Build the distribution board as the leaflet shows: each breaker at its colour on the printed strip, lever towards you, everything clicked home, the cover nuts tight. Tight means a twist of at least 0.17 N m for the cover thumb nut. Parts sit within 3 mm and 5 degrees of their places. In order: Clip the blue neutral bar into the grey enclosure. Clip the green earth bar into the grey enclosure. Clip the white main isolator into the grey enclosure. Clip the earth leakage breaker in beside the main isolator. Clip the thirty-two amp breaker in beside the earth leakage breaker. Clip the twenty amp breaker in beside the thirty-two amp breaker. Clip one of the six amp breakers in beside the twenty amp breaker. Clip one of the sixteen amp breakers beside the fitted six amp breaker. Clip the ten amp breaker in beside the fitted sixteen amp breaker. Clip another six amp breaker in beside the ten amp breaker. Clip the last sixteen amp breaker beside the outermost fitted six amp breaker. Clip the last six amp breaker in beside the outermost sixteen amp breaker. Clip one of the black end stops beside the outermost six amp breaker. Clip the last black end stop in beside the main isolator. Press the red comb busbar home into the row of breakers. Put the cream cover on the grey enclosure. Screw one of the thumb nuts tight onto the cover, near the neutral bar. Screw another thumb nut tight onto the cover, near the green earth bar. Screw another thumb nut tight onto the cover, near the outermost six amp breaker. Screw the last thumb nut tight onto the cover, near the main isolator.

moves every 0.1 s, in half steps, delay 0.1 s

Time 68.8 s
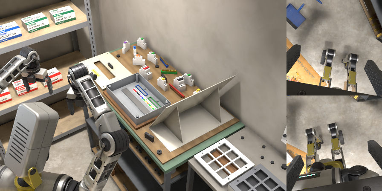C541 R437740497500600500598500479110e470720443 L368763564500600500598500479110e329731508

hold
R500496500 L500498500
R500488500e500488500 L500488500e500488500
R500478500e500476500 L500478500e500476500
R500468500e502466500 L500468500e500466500
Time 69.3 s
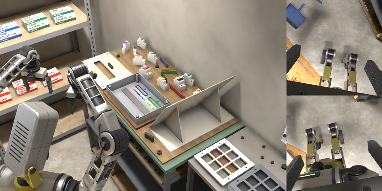C541 R437738497500600500598500479110e470719443 L368761564500600500598500479110e329730508

R500458500e500460500 L500458500e502462500
R500450500e496456502 L500448500e506460502
R500452500e496456502 L500452500e504460500
R500458500e500458500 L500458500e500460500
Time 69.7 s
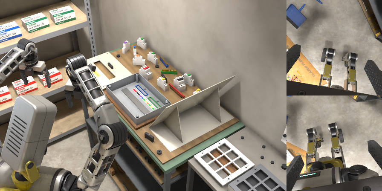C541 R437728497500600500598500479110e470710444 L368751564500600500598500479110e330722508

R500460500e502460500 L500460500e500458500
R500460500e500460500 L500460500e500458500
R500458500e498458498 L500458500e500460500
R500458500e496458498 L500458500e500460500
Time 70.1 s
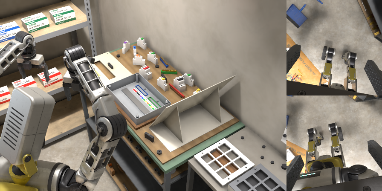C541 R437719497500600500598500479110e470701444 L368742564500600500598500479110e330713508

R500460500e500460500 L500460500e500460500
R500460500e500460500 L500460500e500460500
R500460500e500458498 L500460500e500460500
R500460500e500458498 L500460500e500460500
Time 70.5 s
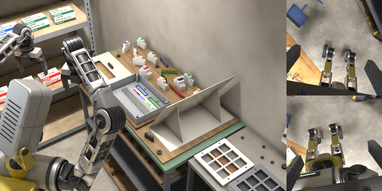C541 R437710497500600500598500479110e469692443 L368733564500600500598500479110e330704508

R500460500e502460500 L500460500e500460500
R500462500e504462502 L500462500e500460500
R500462500e502462500 L500462500e500460500
R500462500e502462500 L500462500e500460500
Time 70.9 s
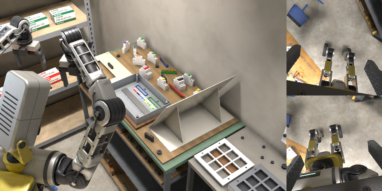C541 R437701497500600500598500479110e469683444 L368724564500600500598500479110e330695508

R500460500e500460500 L500460500e500460500
R500462500e502460500 L500462500e498460500
R500468500e504462500 L500468500e496460500
R500478500e506468498 L500478500e492464500
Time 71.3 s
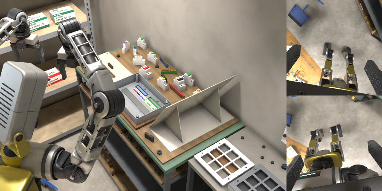C541 R437693497500600500598500479110e469675444 L368716564500600500598500479110e330686508

R500490500 L500488500e496480500
hold
hold
hold
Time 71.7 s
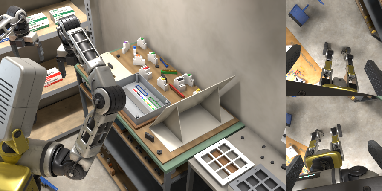C541 R437691497500600500598500479110e470670443 L368714564500600500598500479110e329682508

hold
B500500502
R500498500 B500500510
B500500524
L496500500 B500500539
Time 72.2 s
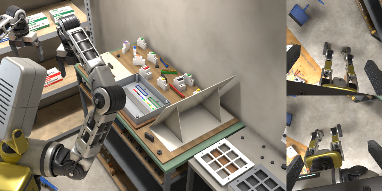C541 R436691498500600500598500480110e470671444 L367714564500600500598500480110e328682507

R496500502 B500500551
B500500561
L498500500 B500500568
B500500571
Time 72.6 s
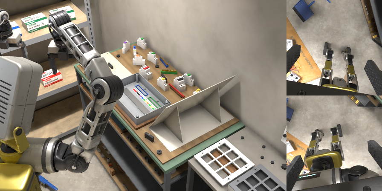C541 R426691505500600500600500495110e467670458 L347714560500600500600500495110e318682498

B500500571
B500500567
B500500560
B500500551
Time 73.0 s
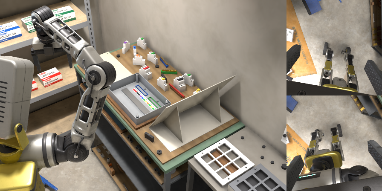C541 R409691513500600500599500516110e460670476 L320714550500600500599500516110e305682484

B500500539
L502500502 B500500524
B501500509
R504500500 L504500502 B505500497
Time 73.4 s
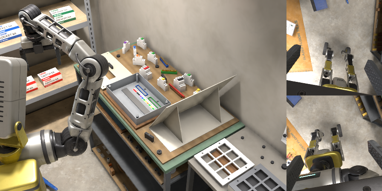C541 R399691516500600500596500528110e454670485 L306714542500600500596500528110e299682474

B514500487
B526500478
L500502506 B536499470
B545498463
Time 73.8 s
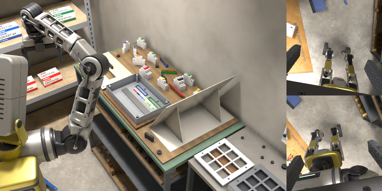C541 R401691520500600501597500525110e455670488 L309714550500600500597500525110e299682483

B552498457
L502500502 B558498451
R500500502 B562497447
B565496445
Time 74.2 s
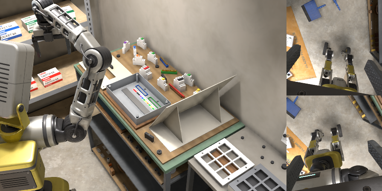C541 R407691539500600500599500512110e456671500 L320714580500600500599500512110e302682514

B567496444
B566497445
B563497447
R500500498 B559497450
